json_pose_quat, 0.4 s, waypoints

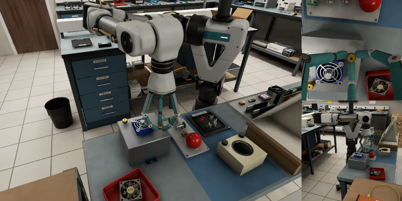R 517 -31 117, 0 0 -100, 87 48 0, 13, tips 0 -14 199, 12 6 199, -10 6 199. Camera 924 178 531, -71 -42 -56, -51 86 0
{"arm": {"position": [0.517, -0.031, 0.117], "rotation": [0.001, 0.508, 0.862, 0.001], "gripper": 0.013, "thumb": [0.000, -0.014, 0.199], "index": [0.012, 0.006, 0.199], "middle": [-0.010, 0.006, 0.199]}}

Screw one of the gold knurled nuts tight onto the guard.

{"arm": {"position": [0.521, -0.056, 0.137], "rotation": [-0.003, 0.356, 0.935, -0.001], "gripper": 0.000, "thumb": [0.000, -0.009, 0.197], "index": [0.004, 0.002, 0.196], "middle": [-0.003, 0.002, 0.196]}}
